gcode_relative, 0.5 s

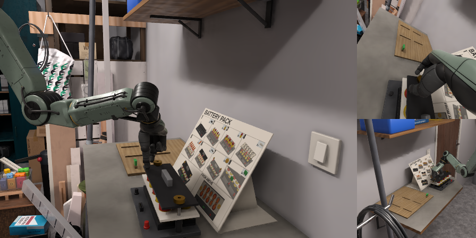R 328 -469 116, 0 0 -100, 93 35 0, 24, tips 20 26 149, 20 86 150, 8 53 90, -13 49 80. Base. Camera -422 -1006 453, 85 49 -20, 50 -87 2

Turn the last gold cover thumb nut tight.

G91 G1 X20.0 Y-15.6 Z0.0 A0.0 B0.0 C0.0 S23.3
